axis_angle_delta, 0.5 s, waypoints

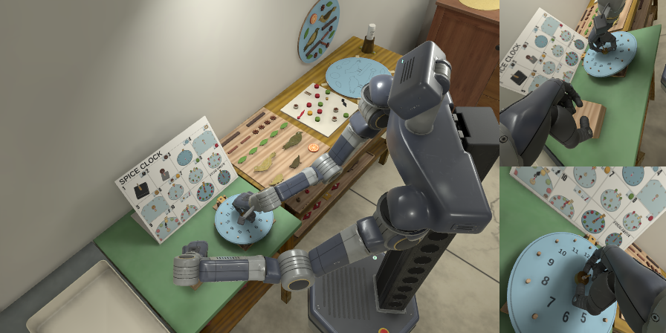R 522 -29 46, 0 0 -100, 77 -63 0, 12, tips 18 28 106, 17 65 108, 7 45 63, -10 42 56, -22 41 51. L 616 220 157, 0 0 -100, -14 99 0, 9, tips 17 -30 106, 18 -64 108, 7 -44 74, -10 -40 66, -21 -39 60. Base. Camera 353 739 1296, 11 -62 -77, -99 -9 -7

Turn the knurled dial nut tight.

right position: -0.1 0.3 0.0; rotation: 0.00 0.00 -1.00 59.2; gripper: 1.2; thumb: 0.0 -0.1 0.0; index: 0.0 0.1 0.0; middle: 0.0 0.0 0.0; ring: 0.0 0.0 0.0; little: 0.0 0.0 0.0
left position: 0.0 0.0 0.0; rotation: 0.99 0.16 0.00 0.1; gripper: 1.0; thumb: 0.0 0.1 0.0; index: 0.0 -0.1 0.0; middle: 0.0 0.0 0.0; ring: 0.0 0.0 0.0; little: 0.0 0.0 -0.1
base: 0.0 0.0 0.0
